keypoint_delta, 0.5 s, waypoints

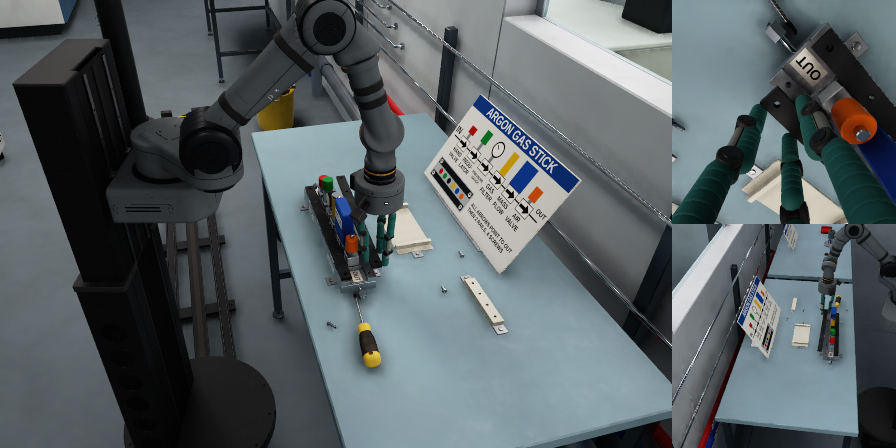R 89 777 950, 1 100 0, -98 1 -20, 34. Base. Camera 846, 0 59 81, 100 0 0

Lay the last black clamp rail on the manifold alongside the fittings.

R485504494466501499533500511 B500500500
